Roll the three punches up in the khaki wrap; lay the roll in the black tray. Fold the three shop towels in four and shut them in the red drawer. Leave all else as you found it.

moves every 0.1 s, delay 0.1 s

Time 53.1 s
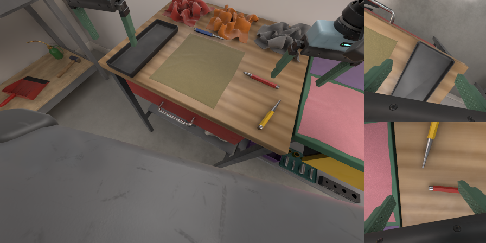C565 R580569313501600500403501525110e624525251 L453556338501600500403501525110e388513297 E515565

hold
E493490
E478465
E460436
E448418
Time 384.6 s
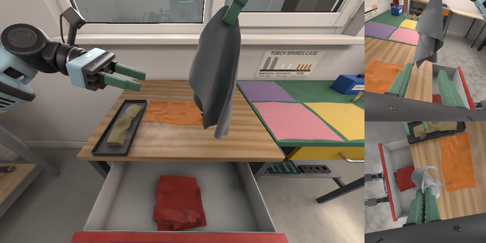C542 R521506323466594500500500600004e585494275 L477533323595531500498503400045e377540267 E500542

R502502500500500488500
R501501500500500489500
R501500500500500492500
R501501500500500494500
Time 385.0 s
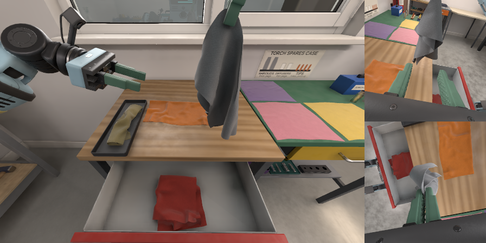C542 R522507323482598500501500600004e578492275 L477533323595531500498503400045e377540267 E500542

hold
R500500500500500499500
hold
hold
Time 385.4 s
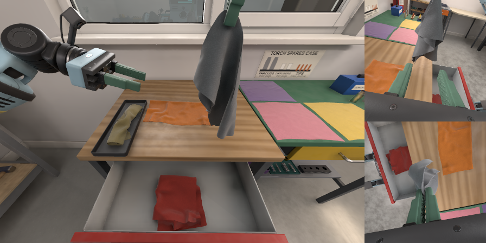C542 R522507323486599501501499600004e576491275 L477533323595531500498503400045e377540267 E500542

hold
hold
hold
hold
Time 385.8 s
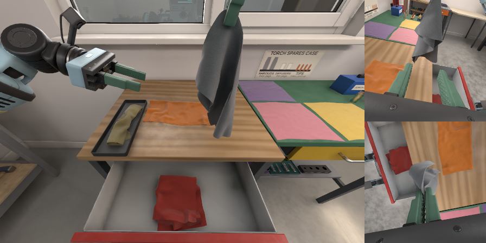C542 R522507323486599501501499600004e576491275 L477533323595531500498503400045e377540267 E500542

hold
hold
hold
hold
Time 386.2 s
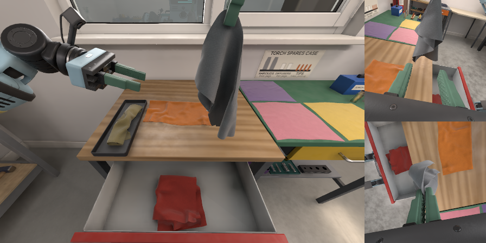C542 R522507323486599501501499600004e576491275 L477533323595531500498503400045e377540267 E500542

hold
hold
hold
hold
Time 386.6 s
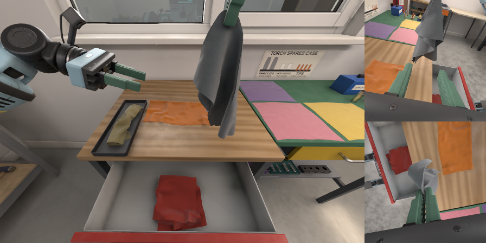C542 R522507323486599501501499600004e576491275 L477533323595531500498503400045e377540267 E500542

hold
hold
hold
hold
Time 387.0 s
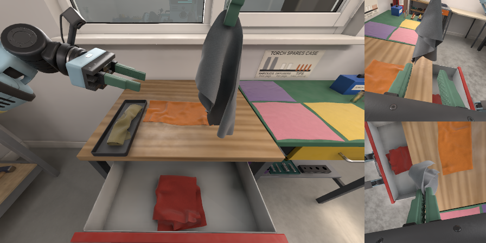C542 R522507323486599501501499600004e576491275 L477533323595531500498503400045e377540267 E500542

hold
hold
hold
hold
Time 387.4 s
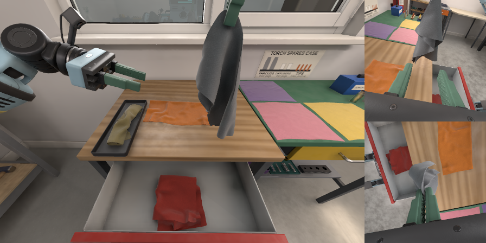C542 R522507323486599501501499600004e576491275 L477533323595531500498503400045e377540267 E500542

hold
hold
hold
hold
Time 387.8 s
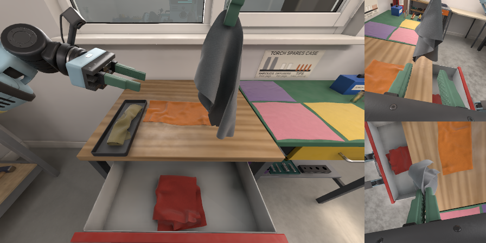C542 R522507323486599501501499600004e576491275 L477533323595531500498503400045e377540267 E500542

hold
hold
hold
hold
hold
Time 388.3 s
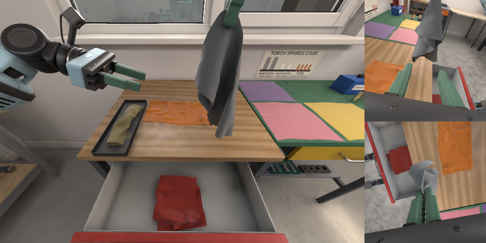C542 R522507323486599501501499600004e576491275 L477533323595531500498503400045e377540267 E500542

hold
hold
hold
hold
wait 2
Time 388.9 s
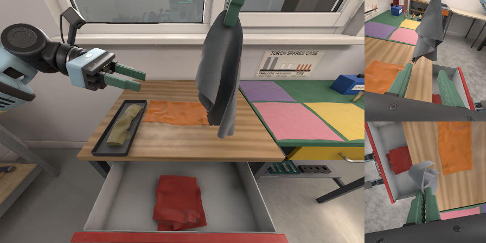C542 R522507323486599501501499600004e576491275 L477533323595531500498503400045e377540267 E500542

hold
hold
hold
R500500500500496499500 L501500500
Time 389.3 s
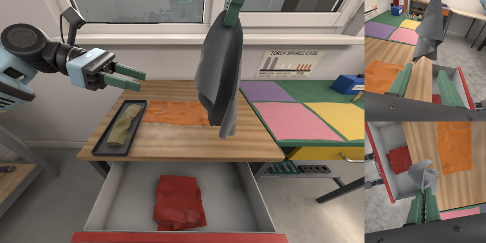C542 R522507323486599501500499600004e576491275 L477533323595531500498503400045e377540267 E500542

R500500500501492499500 L502500499
R499500500501490500500 L503500498
R500500500501489500500e499498499 L504500498500500499504
R500500500502488499500 L504500498
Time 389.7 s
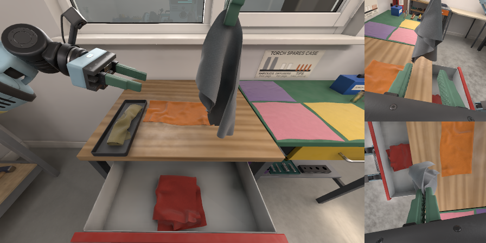C542 R522507323487599500484498599004e576491275 L478533322595530500498503400049e377540267 E500542

R500500499502486499500 L504500498
R500500499502485499500 L505500498
R500500500502484499500 L506501498500500499505
R500500500502483499500 L505501497e500498500
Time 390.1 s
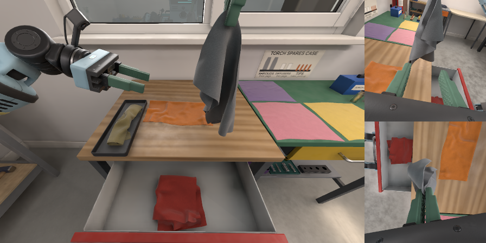C542 R522507323488599500464495593004e575492276 L480533321596529500498503400054e377541267 E500542

R500500500502483499500 L505500497500500499500
R500500500502483499500 L505499497500500499500
R500500501502482499500 L506500498500500499505
R500501500502482499500 L506501498500500499500
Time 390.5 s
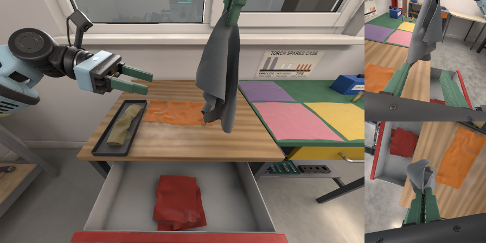C542 R522507323489599500438493578004e574493276 L483533320596528500499503400059e378540267 E500542

R500500500502482499500 L506501497500500499500
R500500500502482499500e499497498 L506500497500500499500
R500500500502482499500 L506500498500500499505
R500499500502483499500 L505500498
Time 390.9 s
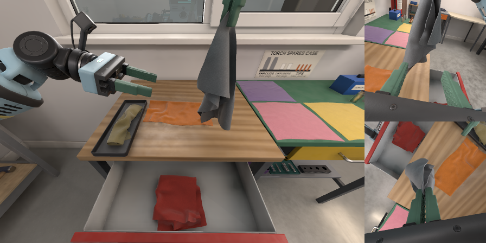C542 R522507323490600500421492561004e574492276 L485534319596527500499503400064e378541268 E500542

R500500500502484499500e498498499 L505501497500500499500
R500500500502484499500 L505500497
R500500500502485499500 L504500498500500499504
R500500500501486499500e498498499 L504500498
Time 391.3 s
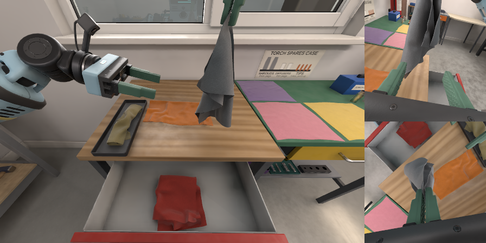C542 R522507323491600500409492540004e573492276 L487533318597525500499503400068e379541268 E500542

R500500500501487499500 L504501498
R500500500501489499500 L504500498500500499500
R500500500501490500500e500498499 L503500499
R500500500501492500500 L502500499
